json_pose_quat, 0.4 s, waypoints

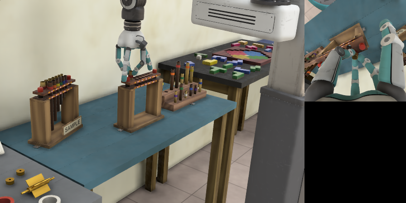R 504 150 826, 0 0 -100, 93 37 0, 11, tips 0 -14 146, 89 -29 145, 8 10 146, -8 11 146, -89 -29 145. Base. Camera -609 1001 1223, 71 -61 -34, -64 -77 5
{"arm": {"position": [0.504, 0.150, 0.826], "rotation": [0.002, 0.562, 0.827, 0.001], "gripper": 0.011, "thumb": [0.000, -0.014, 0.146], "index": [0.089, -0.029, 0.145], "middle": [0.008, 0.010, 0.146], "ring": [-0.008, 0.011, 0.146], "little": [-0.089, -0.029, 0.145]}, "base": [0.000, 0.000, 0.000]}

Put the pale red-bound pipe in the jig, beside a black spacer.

{"arm": {"position": [0.503, 0.149, 0.821], "rotation": [0.001, 0.562, 0.827, 0.002], "gripper": 0.014, "thumb": [0.000, -0.016, 0.146], "index": [0.089, -0.028, 0.145], "middle": [0.009, 0.010, 0.146], "ring": [-0.010, 0.013, 0.146], "little": [-0.090, -0.029, 0.145]}}
